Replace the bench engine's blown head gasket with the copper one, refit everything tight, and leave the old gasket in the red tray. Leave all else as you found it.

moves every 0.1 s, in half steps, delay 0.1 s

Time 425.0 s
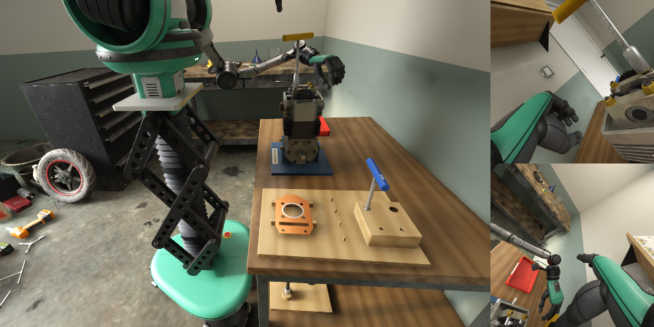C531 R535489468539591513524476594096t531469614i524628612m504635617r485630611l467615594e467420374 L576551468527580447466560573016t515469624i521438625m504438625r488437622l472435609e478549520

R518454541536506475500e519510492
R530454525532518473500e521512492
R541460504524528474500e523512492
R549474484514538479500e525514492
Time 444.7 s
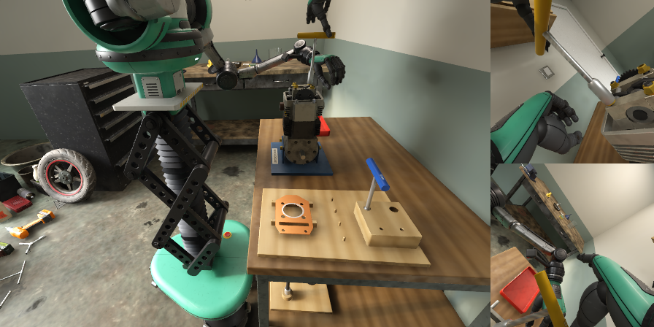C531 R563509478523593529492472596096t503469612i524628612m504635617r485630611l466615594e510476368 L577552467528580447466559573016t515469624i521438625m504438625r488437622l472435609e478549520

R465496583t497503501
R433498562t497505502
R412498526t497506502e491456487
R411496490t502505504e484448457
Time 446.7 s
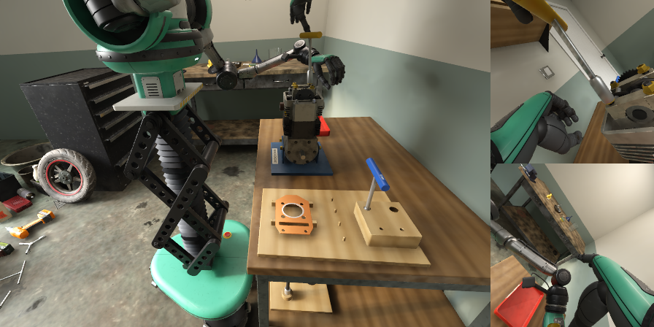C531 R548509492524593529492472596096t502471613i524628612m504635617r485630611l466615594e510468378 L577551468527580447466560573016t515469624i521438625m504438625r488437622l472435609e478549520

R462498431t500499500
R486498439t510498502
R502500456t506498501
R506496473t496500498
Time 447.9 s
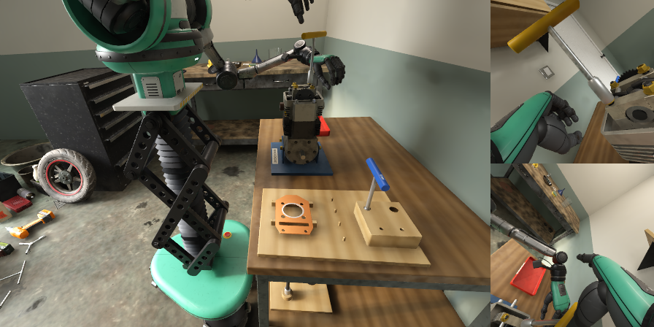C531 R547501471532595502529488595096t509471615i524628612m504635617r485630611l466615594e493439371 L577551467527580447466560573016t515469624i521438625m504438625r488437622l472435609e478549520

R539506464471568495500e470460573
R537506467473562494500e488484565
R528504475480546496500
R515502487488528497500
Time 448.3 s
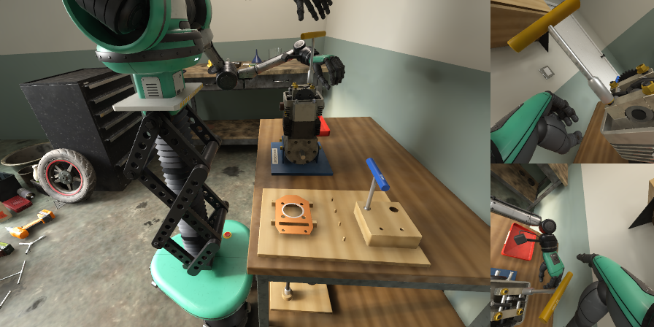C531 R554502464529592473564502577096t510470614i524628612m504635617r485630611l466615594e489433384 L577551468527580447466560573016t515469624i521438625m504438625r488437622l472435609e478549520

R504502496494512499500
R500500498
hold
hold
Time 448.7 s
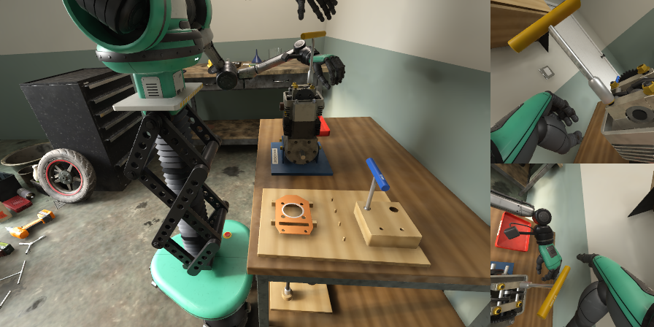C531 R554502463528591469568504573096t510470614i524628612m504635617r485630611l466615594e488433386 L576551468528580447466560573016t515469624i521438625m504438625r488437622l472435609e478549520

hold
hold
hold
R498502502
hold
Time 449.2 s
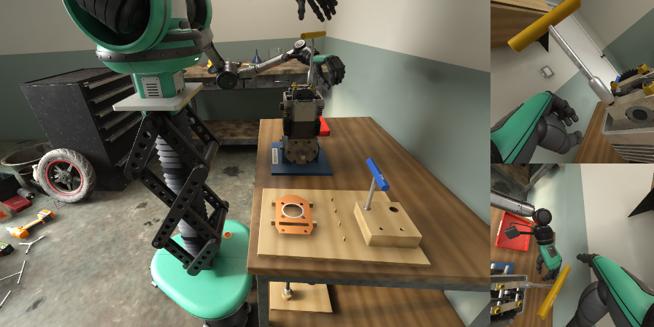C531 R554502463528591469568504573096t510470614i524628612m504635617r485630611l466615594e488433386 L577551468528580447466560573016t515469624i521438625m504438625r488437622l472435609e478549520

hold
hold
Rt506502502i498491506
Rt506508506i498489507
Rt504508505
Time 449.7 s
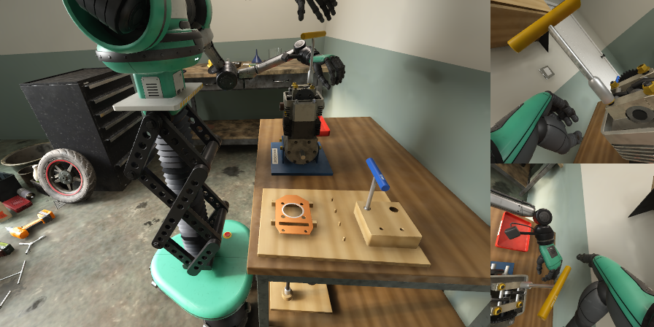C531 R554503463528591469568504573096t512471614i524626614m504635617r485630611l466615594e488433386 L577551467528580447466560573016t515469624i521438625m504438625r488437622l472435609e478549520

hold
hold
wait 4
R498514502e512510499
R496528504500502500500e520518500
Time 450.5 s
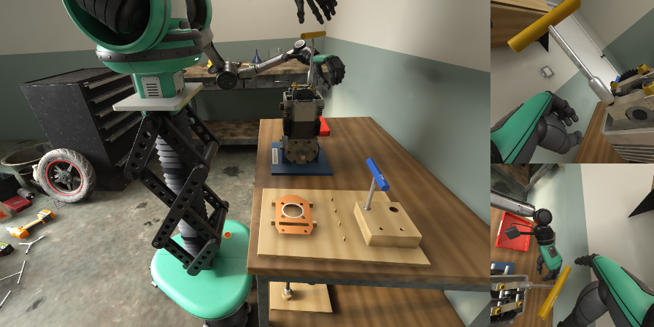C531 R554503463528591469568504573096t515479619i522617619m504635617r485630611l466615594e489433386 L577551467528580447466560573016t515469624i521438625m504438625r488437622l472435609e478549520

R498538502e520520502
R500534500498502500500e520520500
R504528496e520520494
R503520494e517518490
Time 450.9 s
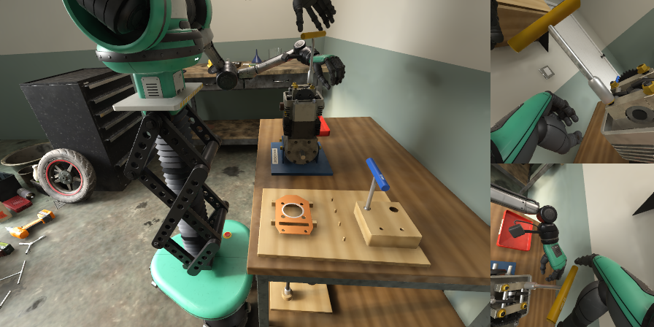C531 R554509463528591468569504572096t515479619i522617619m504635617r485630611l466615594e492436386 L577551467527580447466560573016t515469624i521438625m504438625r488437622l472435609e478549520

R503514494
hold
hold
hold
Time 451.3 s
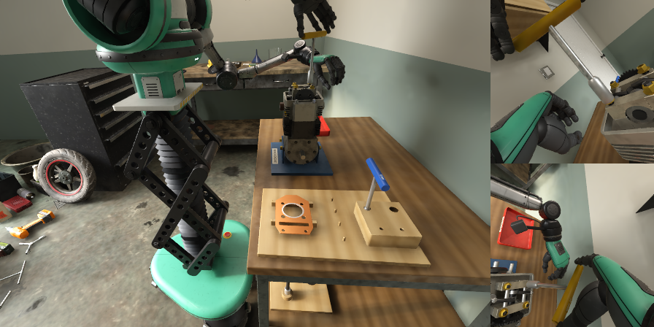C531 R555512462528591468569505572096t515479619i522617619m504635617r485630611l466615594e494439385 L577551467527580447466560573016t515469624i521438625m504438625r488437622l472435609e478549520

Rt500505502m500490504
Rt500517505m500480509
Rt499521505m500480509
Rt498515502m500483505
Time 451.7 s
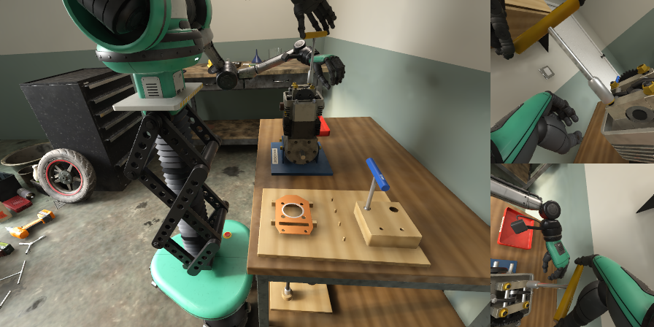C531 R555512462528591468569505572096t515489622i522617619m504622623r485630611l466615594e494439385 L577551467528580447466560573016t515469624i521438625m504438625r488437622l472435609e478549520

Rt500510500m500480505
Rt502509501m500479506
Rt500508502
Rt499509502m501483505
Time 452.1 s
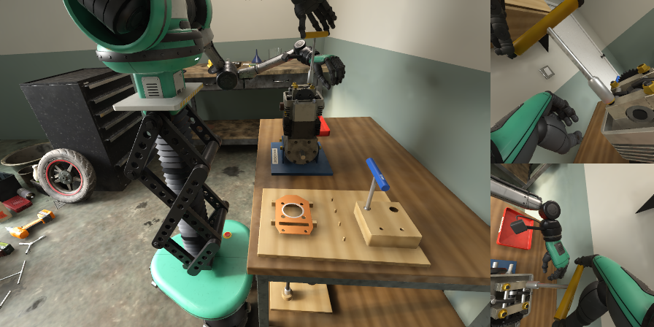C531 R555512463528591468569504572096t518489621i522617619m503619624r485630611l466615594e494439385 L577551468527580447466560573016t515469624i521438625m504438625r488437622l472435609e478549520

Rt500510502m502485504
Rt501510502
hold
hold
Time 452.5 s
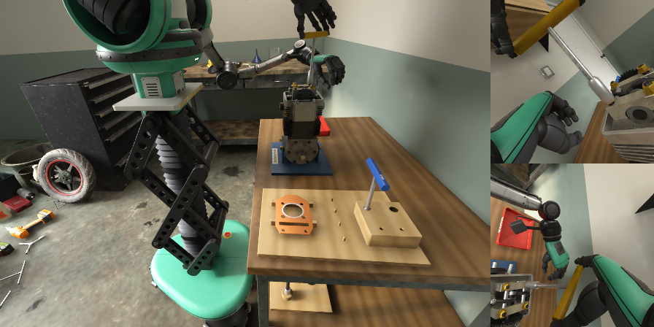C531 R555512462528591468569504572096t521489621i522617619m503618624r485630611l466615594e494439385 L577551468528580447466560573016t515469624i521438625m504438625r488437622l472435609e478549520

hold
R496500500500500498500
R494498503500500496500
R494496503
R498492500
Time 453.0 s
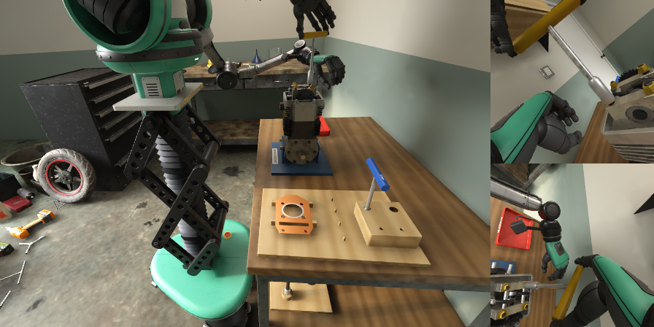C531 R554512463530590468569503572096t521489621i522617619m503618625r485630611l466615594e494438385 L577551467527580447466560573016t515469624i521438625m504438625r488437622l472435609e478549520

R500488500
R500482498
R498476498
R496472498500498500500
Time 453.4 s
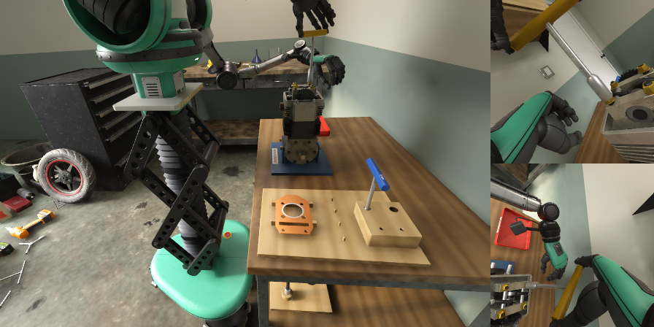C531 R554510463530590468569503572096t521489621i522617619m503618625r485630611l466615594e494438385 L577551468527580447466560573016t515469624i521438625m504438625r488437622l472435609e478549520

R488478499500484500500
R480488500500466500500
R472496499500452500500e501506444
R467496495500446500500
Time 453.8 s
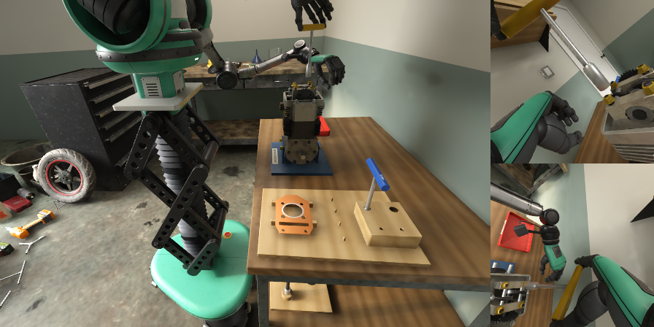C531 R552506463533590471561503579096t521488621i522617619m504617625r485630611l466615594e493437380 L577551468528580447466560573016t515469624i521438625m504438625r488437622l472435609e478549520

R465496495500444500500
R467496495500444500500
R468496497500446500500
R472500497500448500500
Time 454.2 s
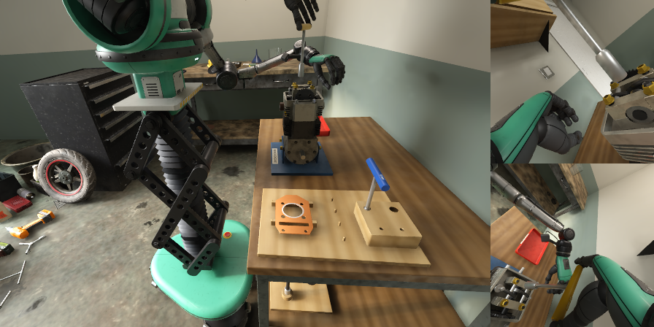C531 R545505463543590488522502597096t521488621i522617619m504617625r485630611l466615594e495444364 L577551467528580447466560573016t515469624i521438625m504438625r488437622l472435609e478549520

R478512498500462500500e513534469
R488522499500478500500
R494518501
hold
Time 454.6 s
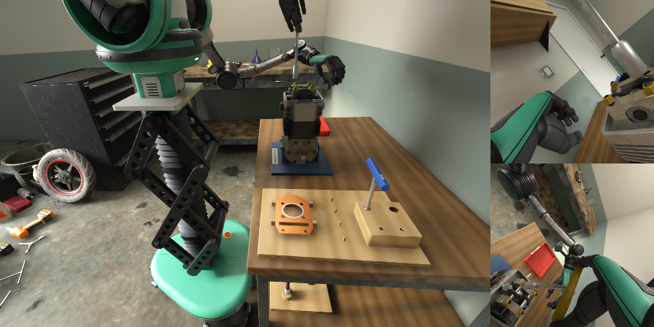C531 R542508463544590498499502600096t521488621i522617619m504617625r485630611l466615594e498449360 L577551467528580447466560573016t515469624i521438625m504438625r488437622l472435609e478549520

hold
hold
R500500500502500502500
R500504500
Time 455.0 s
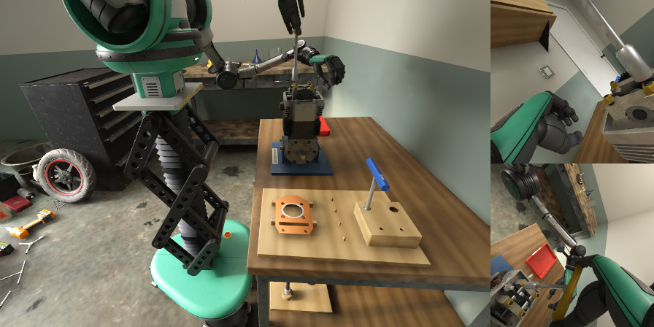C531 R542509463544590498499502600096t521488621i522617619m504617625r485630611l466615594e498449360 L577551468528580447466560573016t515469624i521438625m504438625r488437622l472435609e478549520

R500506500502500500500
R500508500
hold
R498502500
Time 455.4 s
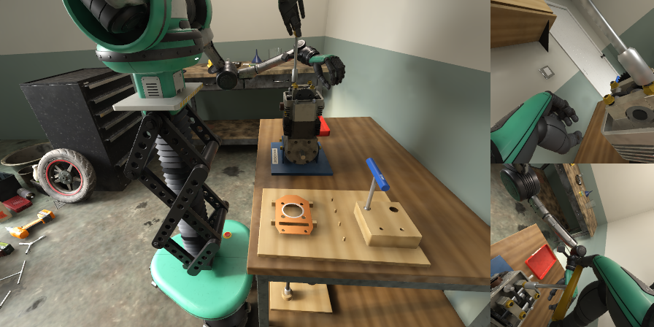C531 R542510463544590499499501600096t521488621i522617619m504617625r485630611l466615594e498450360 L577551467527580447466560573016t515469624i521438625m504438625r488437622l472435609e478549520

R498500500
hold
hold
hold
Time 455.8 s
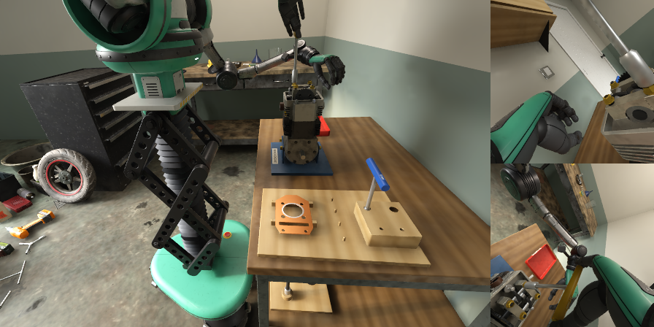C531 R542510463544590499499501600096t521488621i522617619m504617625r485630611l466615594e498450360 L577551467528580447466560573016t515469624i521438625m504438625r488437622l472435609e478549520

R500500500502502498500
hold
R500502500
R500504498
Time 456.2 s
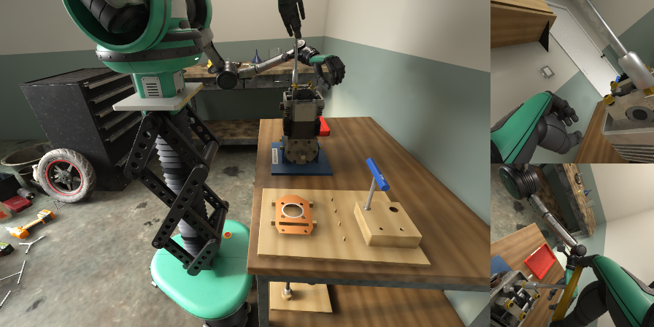C531 R542511463545589500500500600096t521488621i522617619m504617625r485630611l466615594e498450360 L577551467528580447466560573016t515469624i521438625m504438625r488437622l472435609e478549520

R498506500
hold
hold
hold
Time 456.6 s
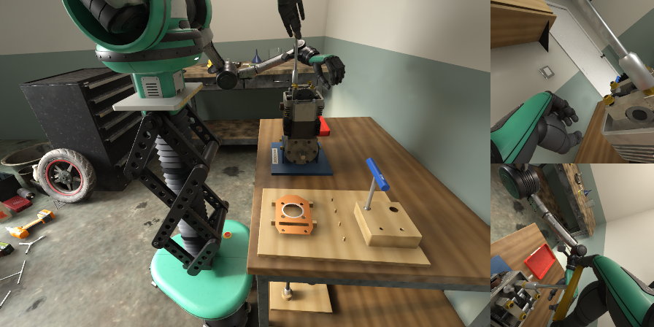C531 R542511463545589500500500600096t520488621i522617619m503617625r485630611l466615594e498450360 L576551467528580447466560573016t515469624i521438625m504438625r488437622l472435609e478549520

R500498498
R500492498
hold
hold
R498498500
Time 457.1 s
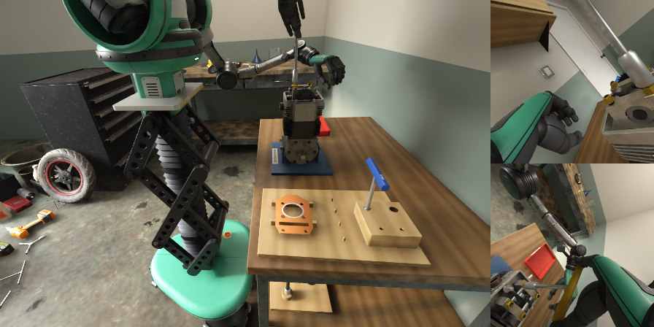C531 R542510463545589500500500600096t521488621i522617619m504617625r485630611l466615594e498450360 L577551467528580447466560573016t515469624i521438625m504438625r488437622l472435609e478549520

R498500500
R498502500
R500504498
R500504500
R500504500
R498504500
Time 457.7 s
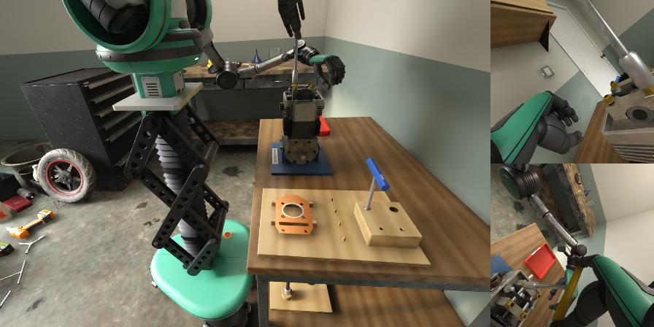C531 R542511463545589500500500600096t520488621i522617619m504617625r485630611l466615594e498450360 L577551467528580447466560573016t515469624i521438625m504438625r488437622l472435609e478549520

hold
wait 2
R500498500
R500492500
R500492500
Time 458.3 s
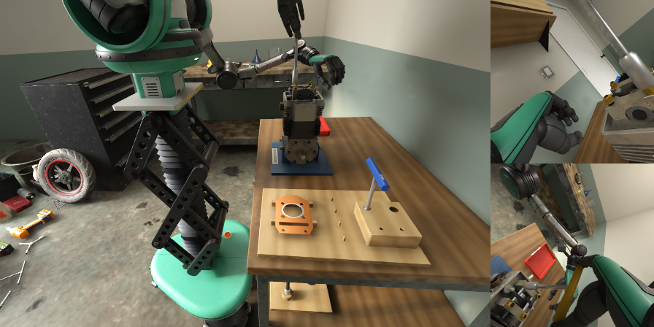C531 R541511463545589500500500600096t520488621i522617619m503617625r485630611l466615594e498450360 L577551467528580447466560573016t515469624i521438625m504438625r488437622l472435609e478549520

hold
R498498500
R498500500
R498502500
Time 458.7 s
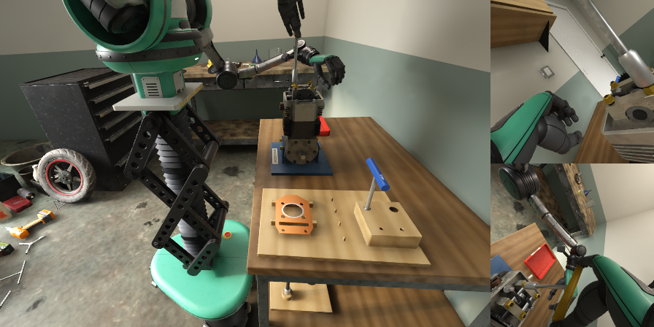C531 R541510463545589500500500600096t521488620i522617619m504617625r485630611l466615594e498450360 L577551467528580447466560573016t515469624i521438625m504438625r488437622l472435609e478549520

R500504500
R500504500
R500504500
hold
hold
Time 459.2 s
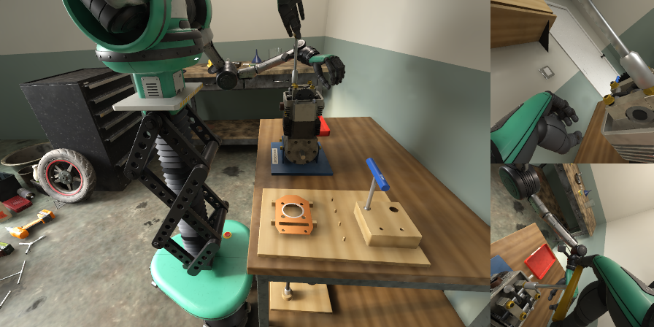C531 R541511463545589500500500600096t520488620i522617619m503617625r485630611l466615594e498450360 L576551467528580447466560573016t515469624i521438625m504438625r488437622l472435609e478549520

R500498500e496494502
R500494500
R500492500
hold
R500496500
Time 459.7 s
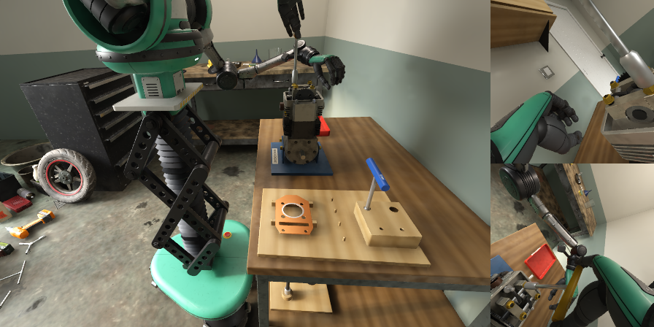C531 R541510463545589500500500600096t520488620i522617619m504617625r485630611l466615594e497449360 L577551468527580447466560573016t515469624i521438625m504438625r488437622l472435609e478549520

R500500500
R500502500
R498504500
R498504500
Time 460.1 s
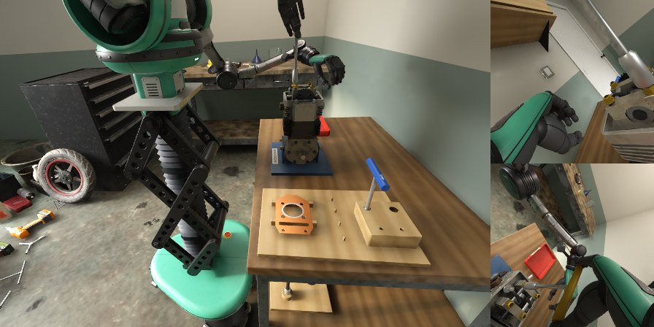C531 R542511463545589500500500600096t520488620i522617619m504617625r485630611l466615594e498449360 L577551467528580447466560573016t515469624i521438625m504438625r488437622l472435609e478549520

R498504500
hold
hold
hold
R500498500
